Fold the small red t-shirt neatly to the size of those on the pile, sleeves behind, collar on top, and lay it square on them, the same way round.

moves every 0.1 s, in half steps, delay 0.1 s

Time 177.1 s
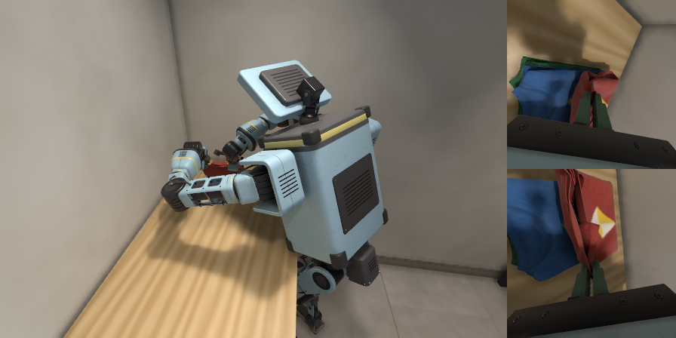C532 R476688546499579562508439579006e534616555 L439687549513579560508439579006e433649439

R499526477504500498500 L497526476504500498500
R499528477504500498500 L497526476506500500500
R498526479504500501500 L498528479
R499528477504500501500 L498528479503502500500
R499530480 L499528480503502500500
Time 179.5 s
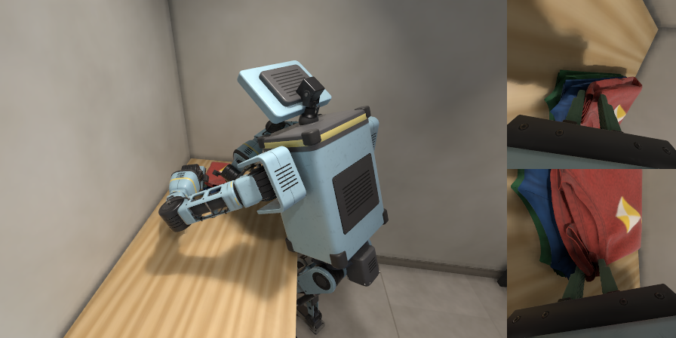C532 R476704534500574567507433574025e528632544 L438703538513574566507433574024e434656424

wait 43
R500500497
R498500490497500500500 L498500490497500500500
R496498480494500500500e501512496 L496498480492500500500
R494498468490502502500e500516494 L494498468489500501500
R494496459487502502500e500518492 L494496459487500502500
R494494456485500502500e500516494 L495494455486500501500
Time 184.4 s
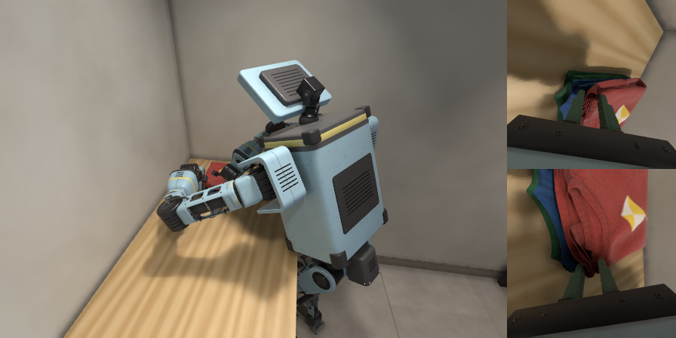C532 R474704527500579562508438578025e528635542 L437703531513579560508438578025e433654421

R492490458485500502500e501512496 L492488458483500501500
R495492461483500501500e501510499 L494490462482502500500
R497486465482500502500e502504504 L493486466483500501500
R502482474482500502500 L494484468485500502500
R510480482485502502500 L496482469489500503500
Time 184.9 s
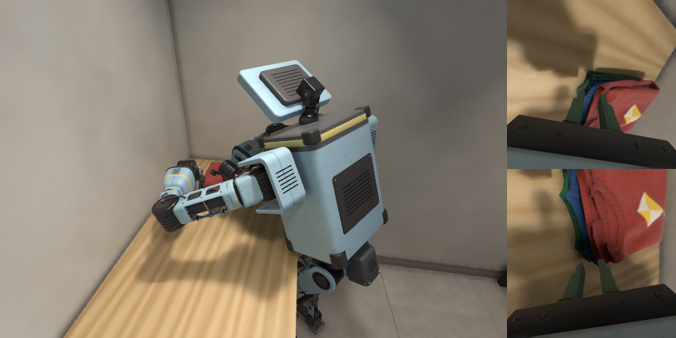C532 R474700518498588548509452587025e528636543 L435699521512587548509451587025e431649417

R520478496486504501500 L496478478494498503500
R529476507489504501500 L495478482500498503500
R530476514492502500500e520476540 L495478485503498503500
R532476515492502500500e519466539 L495480488
R532476515490504499500e522472539 L495478488504498501500
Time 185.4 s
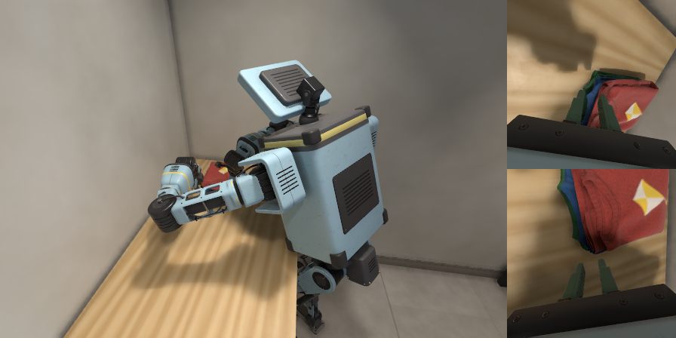C532 R481693519498592539512461591025e533631553 L434693516509588547509452587025e430645412

R532476515491504498500e523482537 L498480487504498501500
R531474517491504498500e524478536 L495478488504498504500
R532476515490504499500e526478534 L495478488
R532476515492504500500 L495478488504498501500
R532478515492504500500 L498480487504498501500
